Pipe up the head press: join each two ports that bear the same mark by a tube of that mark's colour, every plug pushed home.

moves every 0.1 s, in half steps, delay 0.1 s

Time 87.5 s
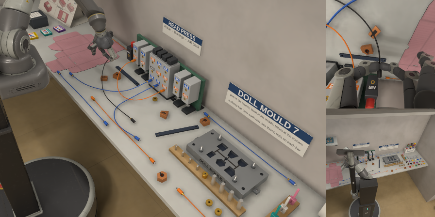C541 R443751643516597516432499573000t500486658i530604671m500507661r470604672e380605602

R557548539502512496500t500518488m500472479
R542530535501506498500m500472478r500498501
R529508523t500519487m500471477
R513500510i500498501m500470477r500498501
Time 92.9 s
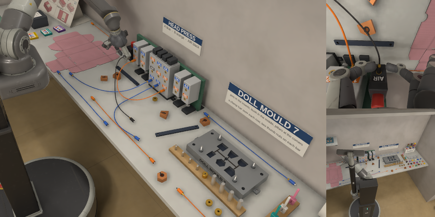C541 R457753653519597515439500579023t500477657i530625657m500523659r470625657e382616609

Rt500501501m500497501
hold
R499496497
R495488496
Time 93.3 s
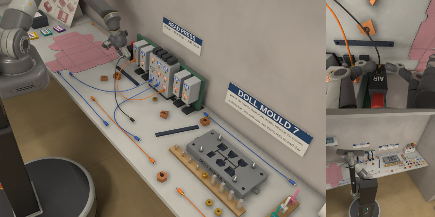C541 R457753653519597515439500579020t500477658i530625657m500520660r470625657e382616609

R489482491
R480478485
R474476478
R467474471
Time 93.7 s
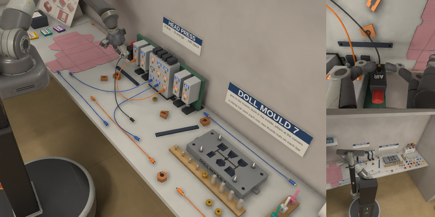C541 R453748650520597516439500579020t500477658i530625657m500520660r470625657e379610606

R466474457500504500500
R470478442500510500500
R481486431499516502500
R498492428499522502500
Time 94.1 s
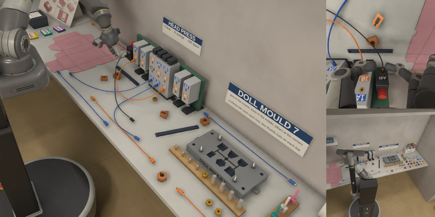C541 R446744638521597515444499583020t500477658i530625657m500520660r470625657e375601600

R512500427501526503500e516478478
R521504424501528503500e526484480
R528506423501530503500e529490484
R528508423501532503500e530494487
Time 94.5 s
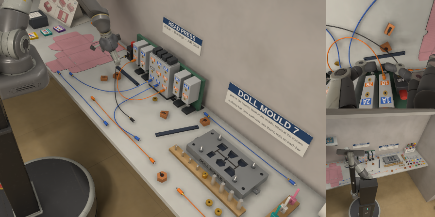C541 R450744621522597511463497593020t500477658i530625657m500520660r470625657e380597596

R530508424501532503500e530496487
R531506422501530503500e530498487
R531506422500530500500e532498485
R528508423500530500500
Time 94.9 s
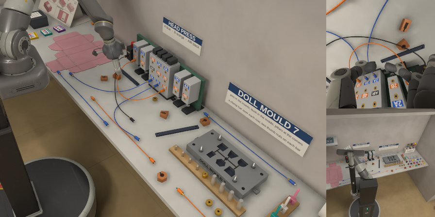C541 R457746604523597507486496599020t500477658i530625657m500520660r470625657e387596592

R530508424502530501500
R531508422501530503500
R531506422502532501500
R528508423502532501500
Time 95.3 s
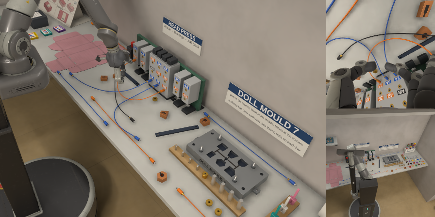C541 R464747587523597503510494599020t500477658i530625657m500520660r470625657e396596588

R528508423502530501500
R530508424502530501500
R530508424502530501500
R530508424502532501500
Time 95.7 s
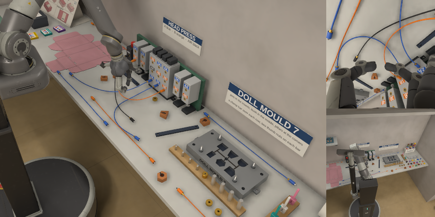C541 R470749570523597500533493594020t500477658i530625657m500520660r470625657e404598584

R528510425500530500500
R524516428501528498500
R521520435503524499500
R516520442502522501500
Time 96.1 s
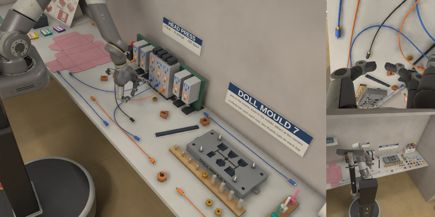C541 R476753554522597496553491585020t500477658i530625657m500520660r470625657e414601579

R512518451500518500500
R509518463501514498500
R504514476501510498500
R503506488500504500500
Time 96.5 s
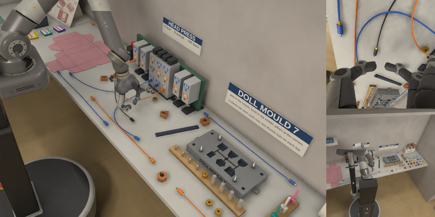C541 R478757546522597494562490578020t500477658i530625657m500520660r470625657e420604576

hold
hold
hold
R493532501498498499500
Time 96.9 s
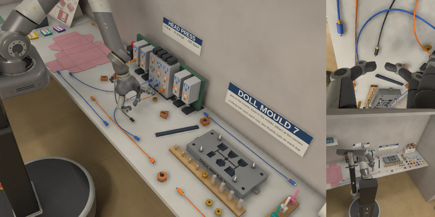C541 R478757545522597494562491578020t500477658i530625657m500520660r470625657e420604576

R488564503
R488572503499498502500
R491564505
R494548504
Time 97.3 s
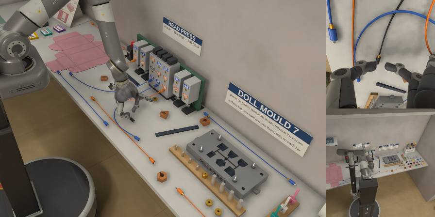C541 R476771546521598494561492579020t500477658i530625657m500520660r470625657e427615578

R498534504
R500522500
R498514499
hold
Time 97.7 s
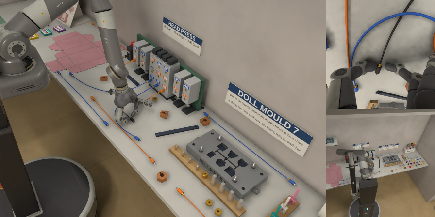C541 R475776546521597494561492579019t500478657i530625657m500520660r470625657e429620581

hold
hold
Rt500502501m500495500
hold
Rt500502501
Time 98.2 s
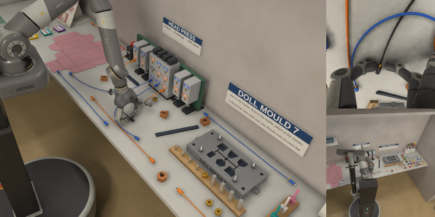C541 R475776546521598493561492579015t500479657i530625657m500517660r470625657e429620581

Rt500503501m500495500
Rt500503501m500495500
Rt500503501
Rt500503501m500495500
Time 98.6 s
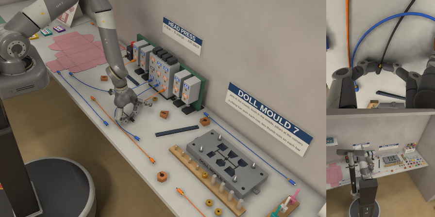C541 R475776546521598494561492579007t500482657i530625657m500512660r470625657e429620581

Rt500499501m500499500
Rt500507497i500498502m500487493r500498502
Rt500515491i500494505m500475482r500495505
Rt500521486i500492507m500467473r500491508
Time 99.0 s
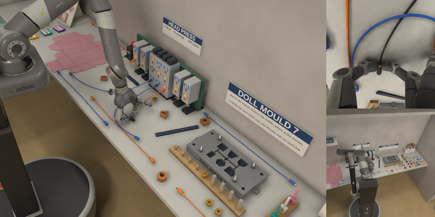C541 R475776546521598494561492579000t500484656i530623658m500508658r470623659e429620581

Rt500521487i500492507m500470477r500491507
Rt500519489i500492506m500473480r500492506
Rt500515492i500492506m500476484r500492506
Rt500514493i500492505m500478486r500492505
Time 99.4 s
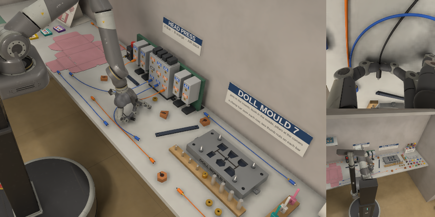C541 R475776547521597494561492579000t500486656i530615665m500507659r470613667e429620581

Rt500515492i500492505m500477484r500492505
Rt500515491i500494504m500476483r500497502
Rt500516490i500492505m500475482r500497502
Rt500516490m500474481r500497501
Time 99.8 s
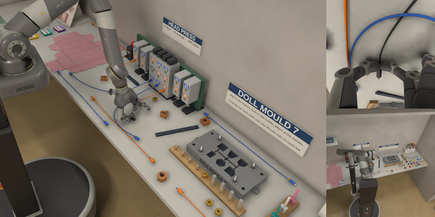C541 R475776547522597495561491579000t500487657i530612667m500507660r470607671e429620581

Rt500517489m500473480r500499501
R499494497i500493505r500499500
R500474496498498499500t500518489i500492505m500472479r500497501
R501444498498492499500t500518488m500471478r500499500
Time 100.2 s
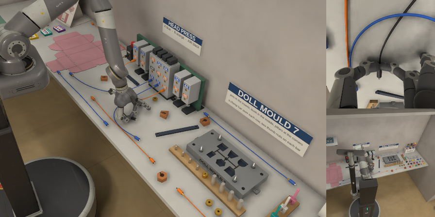C541 R476774546522597495560491579000t500487657i530606671m500507660r470603672e428618581

R504414502498482499500t500517489m500472479r500496502e464418461
R504396510500472500500t500515491i500495502m500476483r500493504e449408461
R502390525501462498500t500516490i500495502m500474482r500493504
R496410544501452498500t500518488i500495502m500471478r500495502
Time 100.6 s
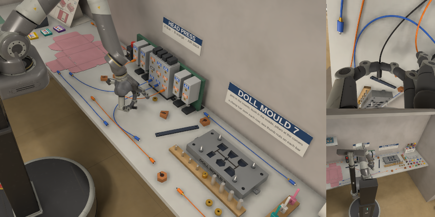C541 R476752549524597500543490590000t500487658i530600674m500507660r470598675e417599573

R493448562503444499500t500520486i500495502m500469475
R492478575503440499500t500522485m500467473
R492496581504438500500m500466472
R488504584504438500500t500522484m500466471
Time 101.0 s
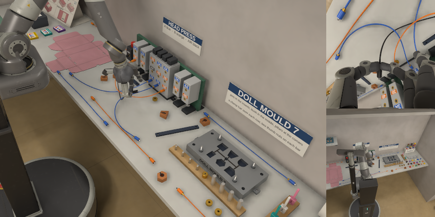C541 R474745565522597512499488599000t500487658i530595676m500507661r470595676e411593571

R489506582504438500500t500523483m500465470r500499500
R491508583504438500500
R494508585506442501500
R508512584506450501500
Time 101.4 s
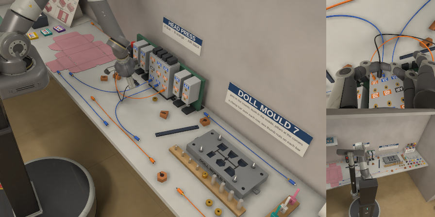C541 R472747584514596524455485588000t500487658i530595676m500507661r470594676e412596573

R528518582504460500500
R548526577502474501500
R561526565
R558520548
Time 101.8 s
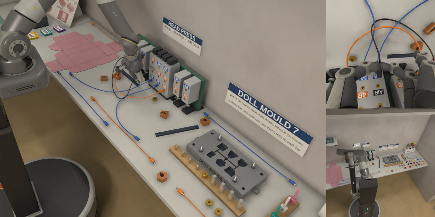C541 R482752601508596527437483576000t500487658i530595676m500507661r470594676e418606581

R544508534
R527500522
R511498509t500522484i500499501m500466472r500499501
Rt500519487i500495502m500470477r500496502
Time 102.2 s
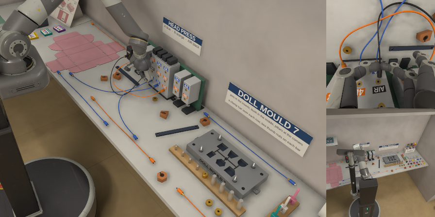C541 R488753606508596528438483576000t500487658i530595676m500507661r470594676e420611583

Rt500516490i500491503m500475482r500493503
R500500500t500512492i500493502m500479486
Ri500517492r500517492
Ri500521489r500521489
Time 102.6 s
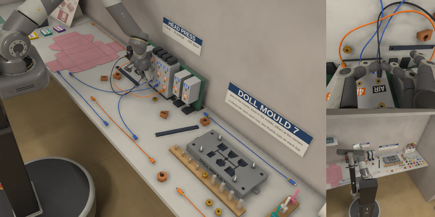C541 R488753606508596528438483576000t500487659i530590678m500507661r470591678e420611583

Ri500521489r500521489
Rt500513492i500520486r500520486
Rr500517488
Ri500512491r500514489
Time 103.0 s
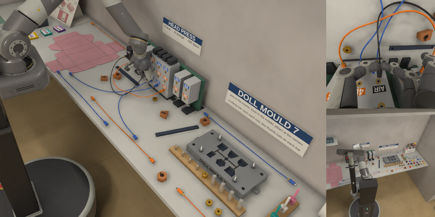C541 R488753606508596528438483576000t500487659i530617662m500507661r470619662e420611583

Ri500508494
hold
hold
hold
R510502507
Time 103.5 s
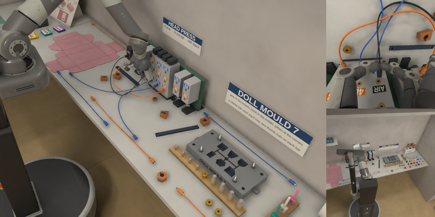C541 R488753606508596528438483576000t500487659i530626656m500507661r470626656e420611583

R519504512502500501500
R519504512
R512500507
R507498505501500498500
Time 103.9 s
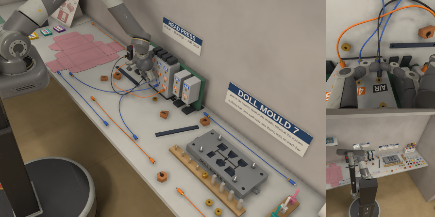C541 R491754608508596529438482576000t500487659i530626656m500507661r470626656e421613584

R507498505
R507494505
R505490504
R504486502
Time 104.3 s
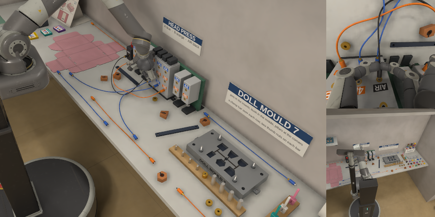C541 R492754608508595529438482576000t500487659i530626656m500507662r470626656e421613584

R504484502
R506482502
R508482501i500501499
R508480501
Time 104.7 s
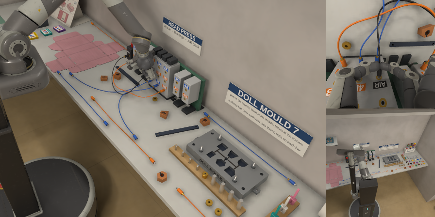C541 R491752608508596529438482576000t500487659i530626656m500507662r470626656e420611584

R509482504
R512484507
R516488509
R519490512
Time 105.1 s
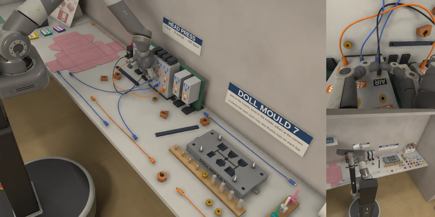C541 R492750607507596528438482576000t500486660i530626655m500508662r470626656e420611584

R518490514
R520490515
R523490518
R524490519
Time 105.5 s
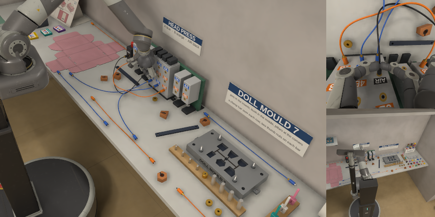C541 R492750608507596528438482576000t500486660i530626655m500508662r470626656e420612584

R524490519
hold
hold
R521492518
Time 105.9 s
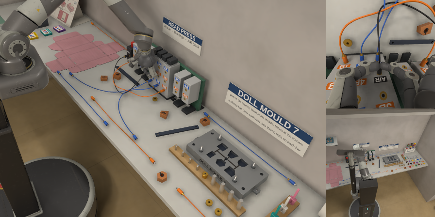C541 R493750608507596528438482576000t500486660i530626655m500508662r470626656e420612584

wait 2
R511494509
R502496501
R498496499
hold
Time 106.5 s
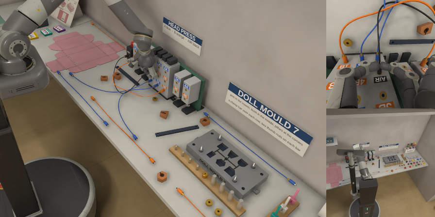C541 R493749608508595529438482576000t500486660i530626655m500508662r470626656e420611584

R500498500
hold
hold
Rt500497497i500498502m500508497r500499501
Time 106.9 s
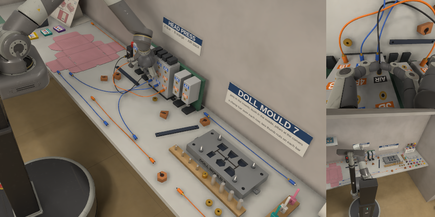C541 R493749608508595529438482576000t500486660i530626655m500508662r470626656e420611584

Rt500490499m500515497
Rt500488498m500517496
Rt500491499m500512499
Rt500497500m500503501
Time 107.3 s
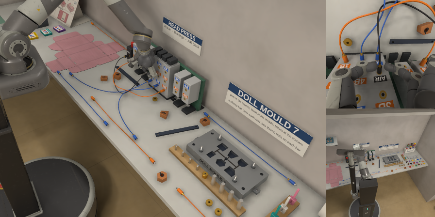C541 R493749608509595529438483576022t500477658i530625657m500522658r470625657e420611583

Rm500498502
hold
Rt500501500
R499496497
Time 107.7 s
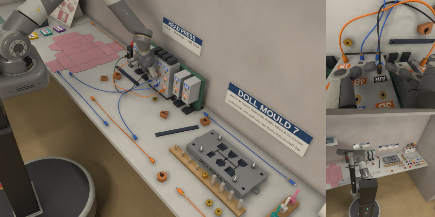C541 R493749608509595529438483576021t500477658i530625657m500521660r470625657e420611583

R496490494
R493484491
R488482488
R483480484
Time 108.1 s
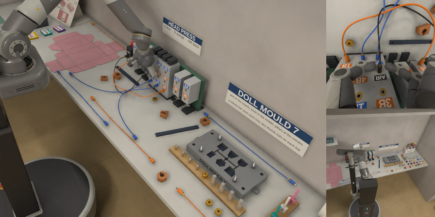C541 R491746606509595529438483576020t500477658i530625657m500521660r470625657e418608582

R477478477
R469478471500498500500
R459480468500494500500
R455484468499490502500
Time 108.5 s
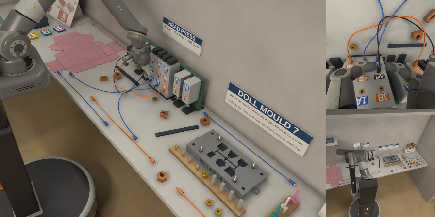C541 R484742601508595529436483575020t500477658i530625657m500521660r470625657e414601578

R451486468497486501500
R452492471498480499500
R451500477498474499500
R453506482497470501500
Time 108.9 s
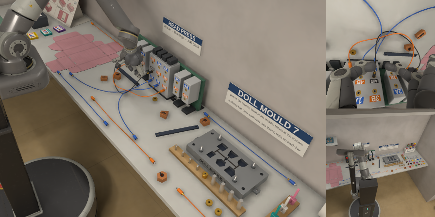C541 R474740594505596529426484565020t500477658i530625657m500521660r470625657e411595574

R453508487497468501500
R453508487498466499500
R453510487498464499500
R452510486496464498500
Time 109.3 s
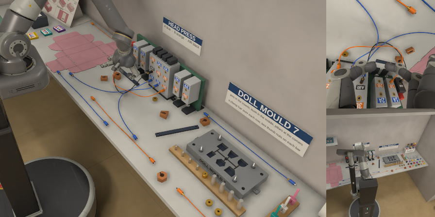C541 R463742591498596528411485543020t500477658i530625657m500521660r470625657e410593572

R453510487496464498500
R453510489498464499500
R452512486498464499500
R453510487499466497500
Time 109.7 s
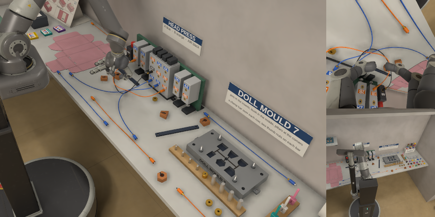C541 R452744588492597525402487517020t500477658i530625657m500521660r470625657e409592572

R453510487499466497500
R452510486498464499500
R453512487498464499500
R453514489499464497500
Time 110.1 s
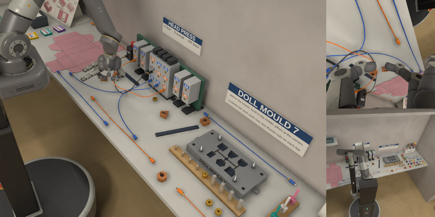C541 R442747585487597521401489490020t500477658i530625657m500521660r470625657e407591571

R451514488499466497500
R453518487499468497500
R456522486500468500500
R461524485500472500500
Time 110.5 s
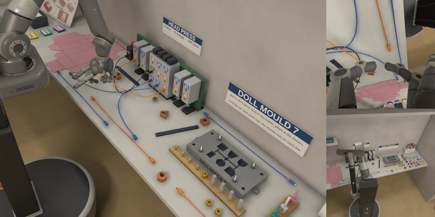C541 R431751582484597517407491465020t500477658i530625657m500521660r470625657e408591571

R466522488499478497500
R472522490499484497500
R478524491500486500500
R485518494500490500500
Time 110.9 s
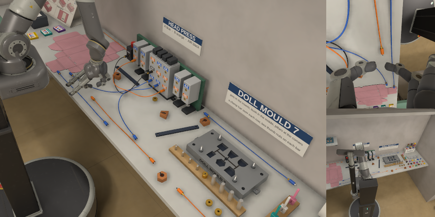C541 R425756580483597515413492452020t500477658i530625657m500521660r470625657e411593572

R493508497
hold
hold
hold
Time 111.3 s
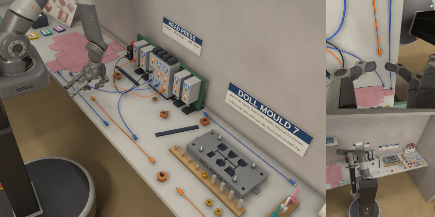C541 R424757580483597514413492451020t500477658i530625657m500521660r470625657e411594572

R500522496499486502500m500498499
R499546493499472502500t500503498i500497502m500493497r500497502
R501564492499476502500t500501500i500499500m500497499r500499501
R504568491500486500500t500504498i500496503m500493497r500496503
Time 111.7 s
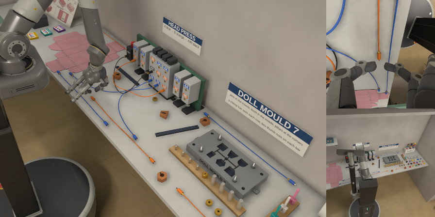C541 R424766578480597511421491439014t500479657i530622659m500516659r470623658e418602575

R504560491t500500501i500503498m500503502r500502499
R502544496500498500500
R502526501
R500512500
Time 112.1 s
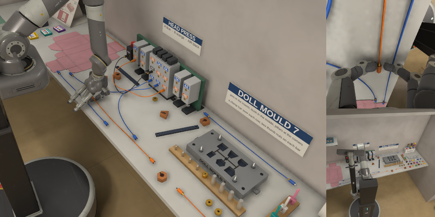C541 R425776577479597511423491436016t500480657i530625657m500518660r470624657e427611575

R501504498m500501500
R501504498
Rt500498502
hold
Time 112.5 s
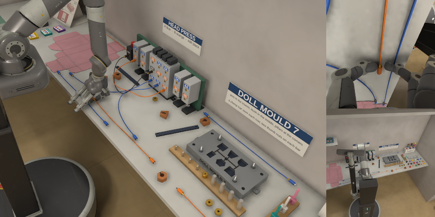C541 R425776577480597511424491436016t500480656i530624657m500519660r470624657e427611575

Rt500502502m500496500
Rt500503502m500495500
Rm500495500
Rt500503501m500495500
Rt500503501m500495500
